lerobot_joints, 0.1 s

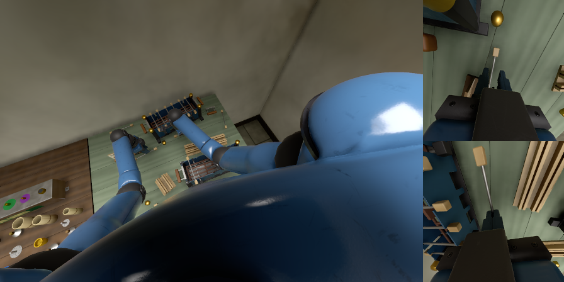R joints -21 22 73 -1 -86 101, 568 -32 94, 15 3 -99, -97 -17 -15, 4. L joints 4 22 65 10 -87 -87, 570 209 56, 2 -17 -98, -99 -12 0, 23. Torso joints 785. Base. Camera 87 -25 890, 39 -18 -90, -42 -91 0
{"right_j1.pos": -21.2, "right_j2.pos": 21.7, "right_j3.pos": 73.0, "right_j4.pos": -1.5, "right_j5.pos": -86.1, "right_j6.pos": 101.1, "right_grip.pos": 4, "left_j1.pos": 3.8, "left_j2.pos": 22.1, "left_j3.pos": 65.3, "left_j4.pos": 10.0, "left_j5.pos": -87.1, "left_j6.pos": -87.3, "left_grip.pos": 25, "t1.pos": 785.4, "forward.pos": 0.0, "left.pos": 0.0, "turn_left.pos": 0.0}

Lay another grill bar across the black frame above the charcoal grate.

{"right_j1.pos": -19.7, "right_j2.pos": 15.5, "right_j3.pos": 87.0, "right_j4.pos": 0.0, "right_j5.pos": -94.5, "right_j6.pos": 91.0, "right_grip.pos": 0, "left_j1.pos": 3.8, "left_j2.pos": 22.1, "left_j3.pos": 65.4, "left_j4.pos": 10.0, "left_j5.pos": -87.1, "left_j6.pos": -87.3, "left_grip.pos": 25, "t1.pos": 785.4, "forward.pos": -0.1, "left.pos": 0.1, "turn_left.pos": 0.0}
